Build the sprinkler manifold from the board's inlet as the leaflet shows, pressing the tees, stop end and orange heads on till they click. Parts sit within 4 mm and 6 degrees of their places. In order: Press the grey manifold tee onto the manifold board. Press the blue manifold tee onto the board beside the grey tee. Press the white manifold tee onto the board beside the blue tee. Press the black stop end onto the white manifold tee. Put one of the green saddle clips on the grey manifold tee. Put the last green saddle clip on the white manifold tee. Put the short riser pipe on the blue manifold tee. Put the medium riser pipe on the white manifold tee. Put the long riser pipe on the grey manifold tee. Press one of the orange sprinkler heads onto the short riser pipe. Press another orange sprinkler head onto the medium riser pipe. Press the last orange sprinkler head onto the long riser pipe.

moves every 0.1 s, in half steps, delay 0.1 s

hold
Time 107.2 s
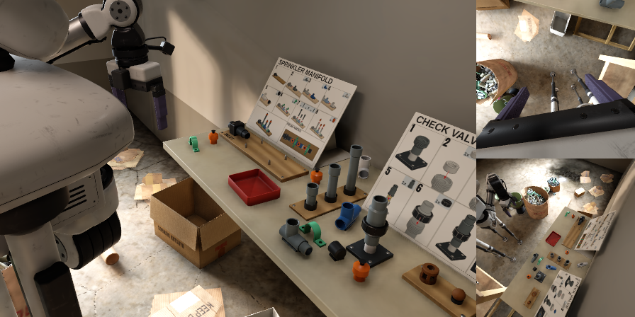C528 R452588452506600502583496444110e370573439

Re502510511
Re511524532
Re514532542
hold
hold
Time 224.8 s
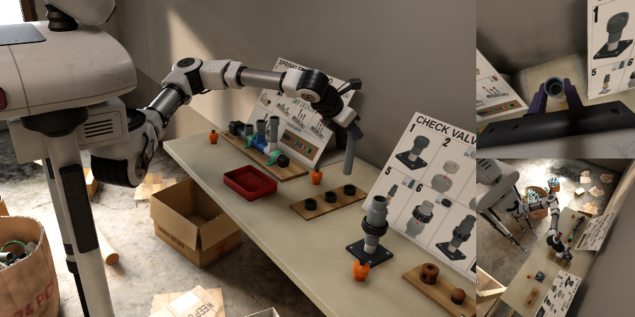C528 R584616516564569533547499412032e463585535

R455460592
R450464592
R447466591
R443468590
R439472588
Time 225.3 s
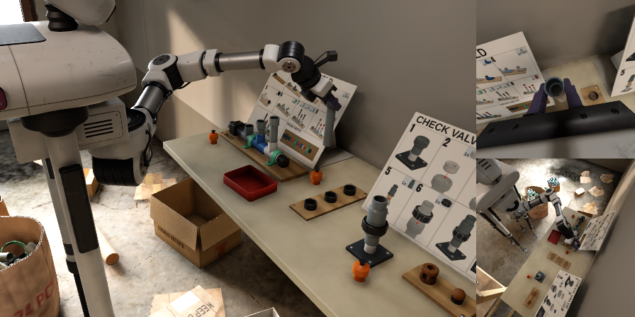C528 R571605541564569533547498412032e445586539

R434474584
R430474583
R427478580499498502500
R424482576
R419486574
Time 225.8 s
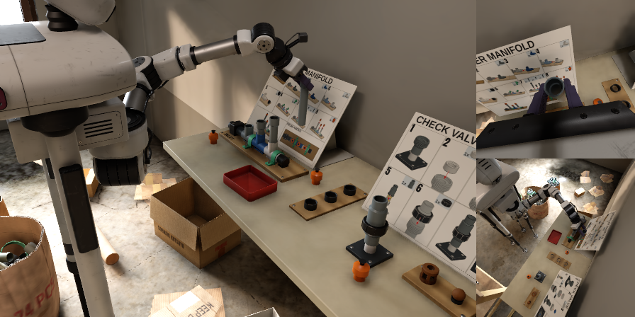C528 R553599563564569534548498412032e428588540

R414486570
R411488565
R411494561
R412502557
R416512552
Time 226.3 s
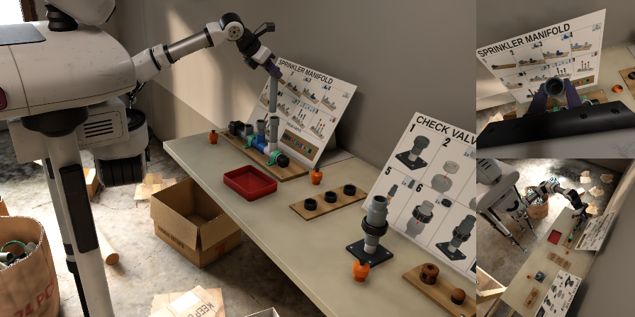C528 R529596580564569534548499412032e411594538

R431530542
R448546530
R468554518
R484554509
R494542504
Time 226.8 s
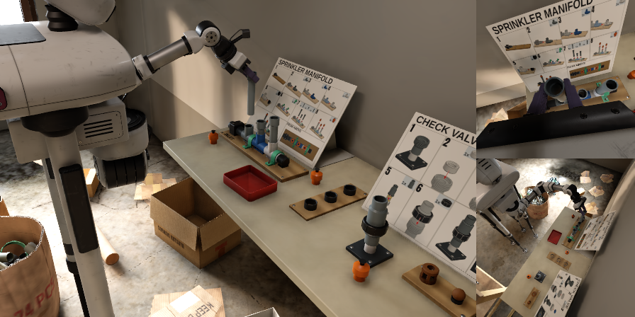C528 R515606589564569534548499412032e401603536

R497528501
hold
R500504500
hold
hold
hold
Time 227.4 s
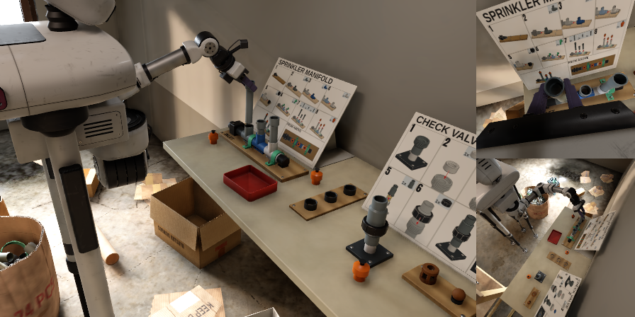C528 R514611589563569534548499412032e400605536

R500510500501500498500
R502522501
R502526501
R502524501
R500526500
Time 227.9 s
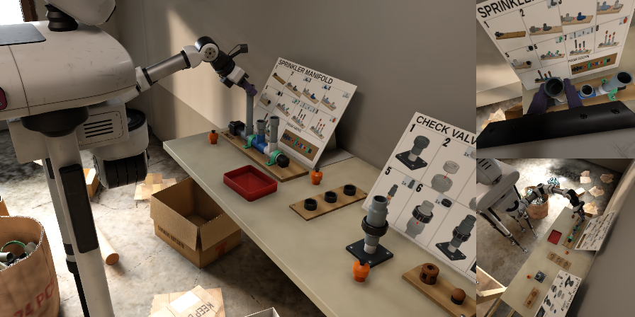C528 R515616590564569535548499412032e400608535

R500530500
R500524500
R501518498
R501510498
hold
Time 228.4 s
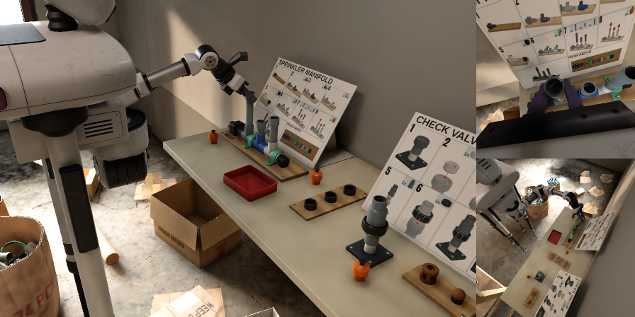C528 R515621590564569535548499412032e399611535

R500504500498500499500
hold
R500504500498500499515
hold
hold
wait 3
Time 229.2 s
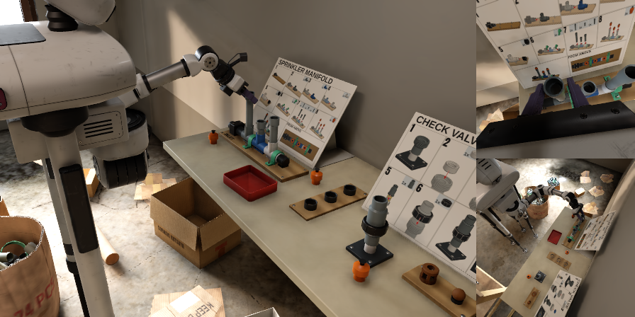C528 R515622590564569534548498412047e399611535

R498496499
R489482494500498500500
R476468489500496500513
R464472488500484500500
R456490488499472502500
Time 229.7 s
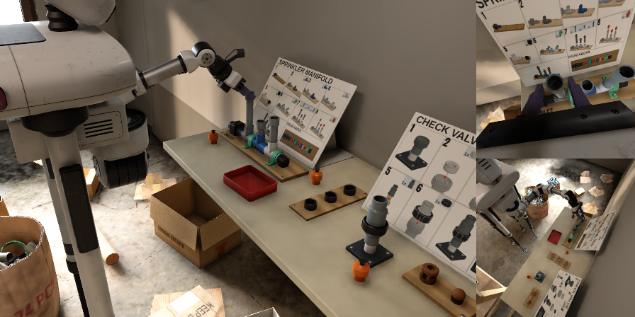C528 R509617587561569539555498417048e395608533

R456510492499466502500
R463524497499464502500
R468534499497464501500
R468538499497464501500
R469538497499464502500
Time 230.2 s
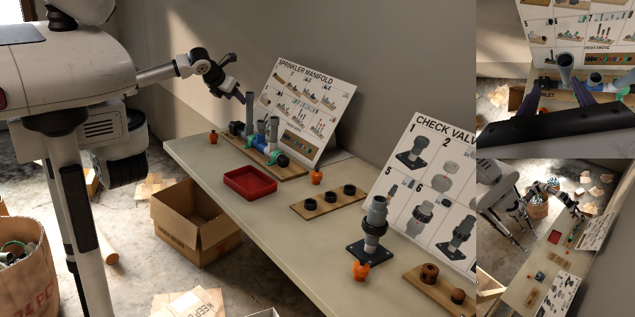C528 R500623586547570554577498437060e389605530

R469538497499464502500
R469540497497464501500
R469540497497464501500
R469538497497464501500
R469538497499464502500
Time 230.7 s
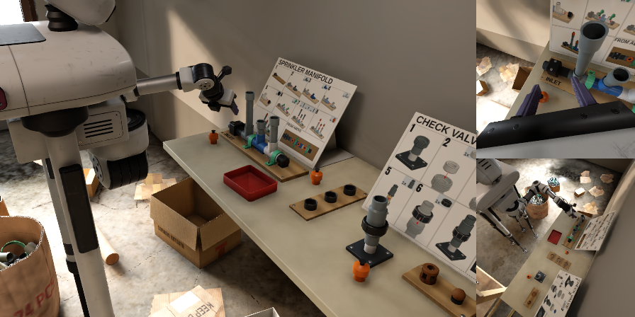C528 R492634586526571565594497465060e389606530

R467538496499464502500
R468540494497464501500
R469542497497464501500
R472542500497466501500
R475540503498472499500
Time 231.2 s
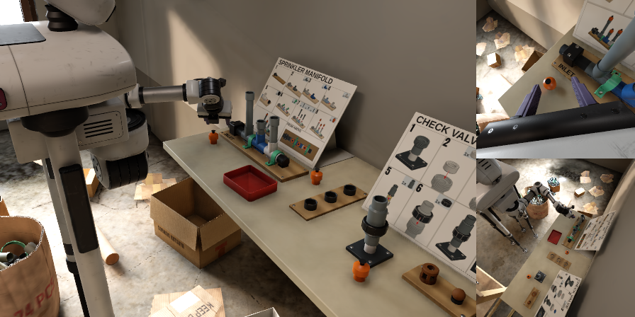C528 R484645585503573569600498498060e392608532

R480538507500480500500
R486530508499488502500
R493520508499494502500
R498510506
hold
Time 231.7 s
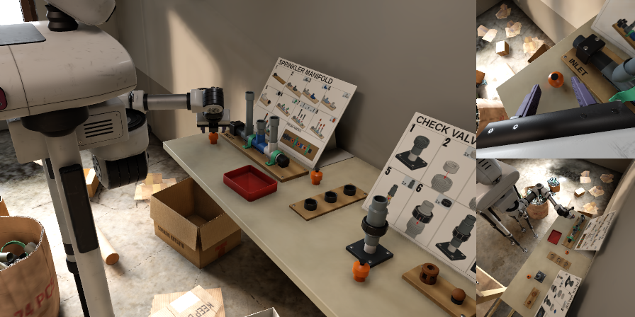C528 R480652587496573568600498508060e394611533

R500500500
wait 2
R498514512
R498528523
R498536527
R500532523
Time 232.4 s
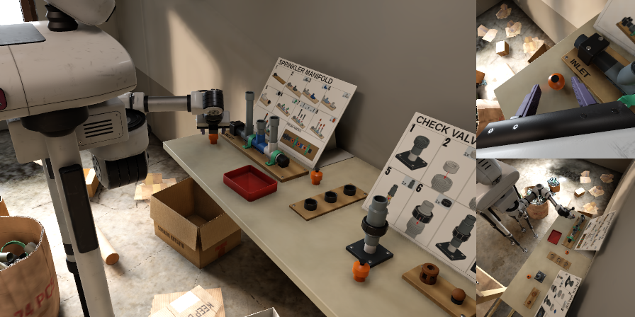C528 R480655590496573568600498508060e394614533

R499524519
R500516513
hold
hold
R501500498500500500460
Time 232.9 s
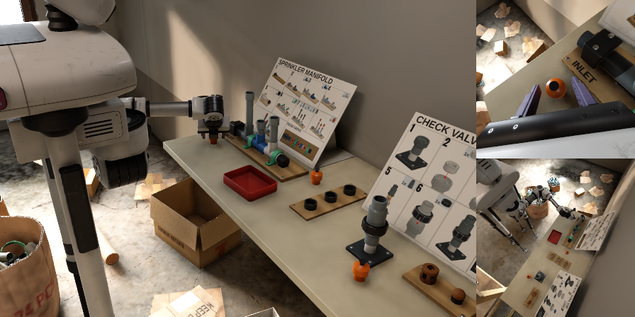C528 R480660594496573568600498508060e394615533

R500500500500500500460
R500500500500500500460
hold
R500500500500500500460
R500500500500500500460
R500500500500500500490
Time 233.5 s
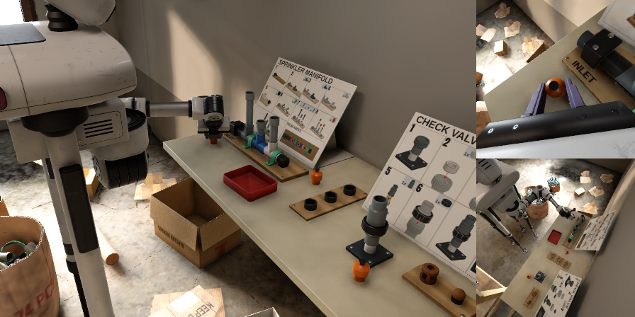C528 R480660594496573568600498509035e394615533

R500500500500500500490
R500500500500500500490
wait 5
R502470494500502500500
R507440488500506500500
R515420471500514500500
R526418454500524500500
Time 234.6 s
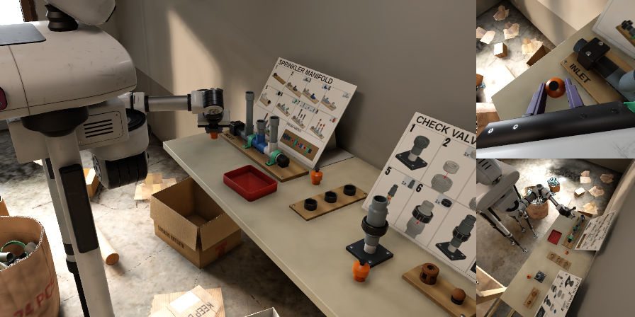C528 R482650590499573568600498503034e393610532

R537420441500532500500
R546426434498536499500
R553432439498538499500
R560438448500540500500
R572446461500540500500
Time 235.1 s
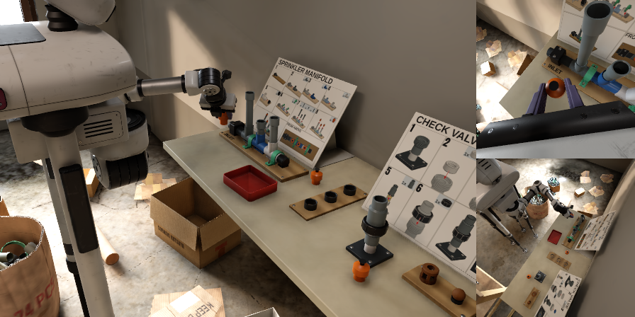C528 R496629573523573564594499467034e392602531

R583456473500538500500
R593468492501538498500
R599478505501538498500
R589492512500532500500
R570506512500524500500
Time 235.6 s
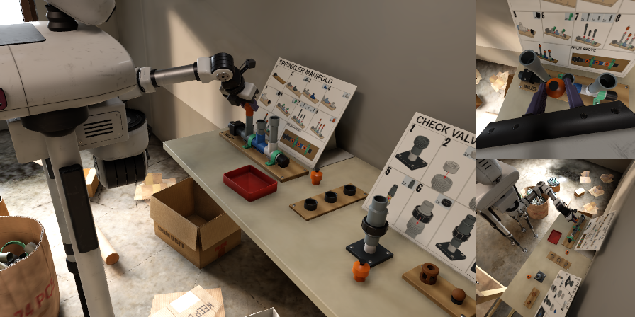C528 R518622573541573554581499441034e406601537

R544516508501514498500
R519518505501506498500
R506514502
hold
hold
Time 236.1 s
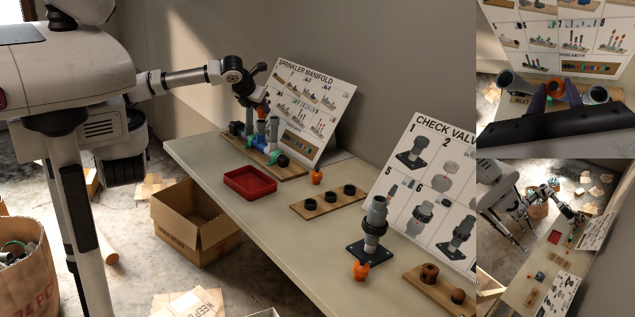C528 R524626574545573552576498435034e409603539

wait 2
R498512499
R498524499e496504499
R500528500
R500528500
R500530500
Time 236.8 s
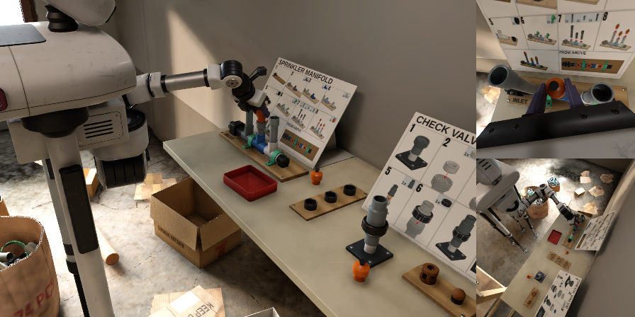C528 R524630574545573552576498436034e408605539

R500532500
R500528500
R501528498
R501530498
hold
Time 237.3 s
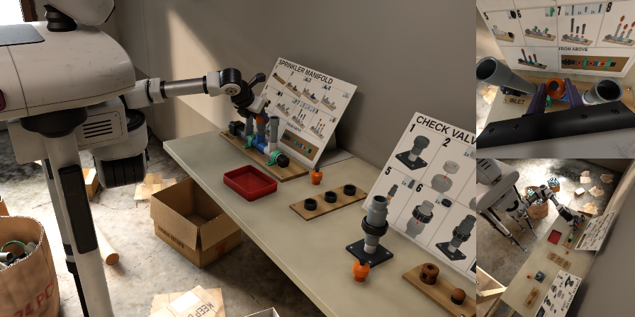C528 R523634574546571553576499436034e407607538

R502520501
R502514501
R502508501
R500506500
R501504498
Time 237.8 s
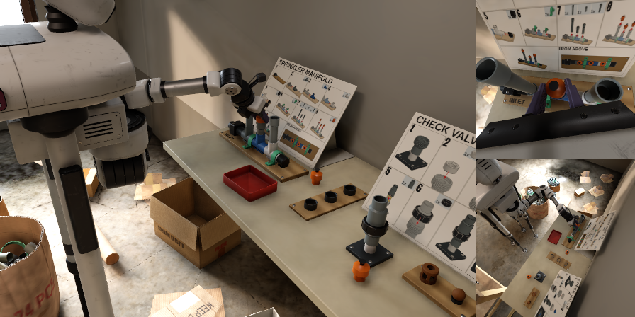C528 R524634574546572552577498436034e408607539

hold
hold
hold
R500504500499502502515
hold
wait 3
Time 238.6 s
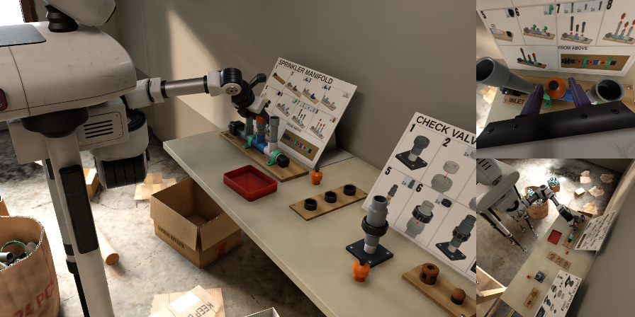C528 R524634574545573552576499435049e408607539

hold
R498490495
R492470488
R486446480
R485428473
R493422463500502500510
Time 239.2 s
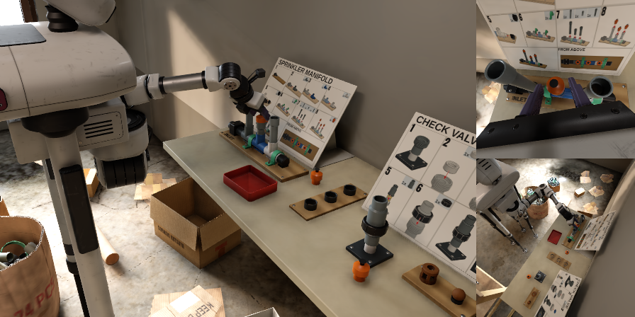C528 R521624570545572552576499435049e406601537

R504424450
R521440438500506500500
R541462426498508499500
R554486418498510499500
R561502416500510500500
